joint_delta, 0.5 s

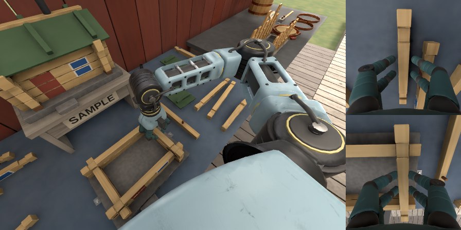R joints 84 49 -89 130 -96 91 -19, 349 -130 891, 1 -2 -100, 18 -98 2, 15, tips 19 -16 130, 19 15 129, -19 16 129, -19 -15 129. L joints 96 70 -116 67 -80 72 4, 479 537 827, 0 -1 -100, 99 15 0, 31, tips 18 24 131, 19 -23 131, -19 -24 131, -19 24 131. Torso joints 648. Base. Camera 113 -40 1338, 47 -33 -81, -57 -82 0

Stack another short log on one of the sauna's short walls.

R502500504502505503501485t500522490i500463474m500461472r500538471 L497499500500500497500501i500500500m500500500r500500500 B500500500
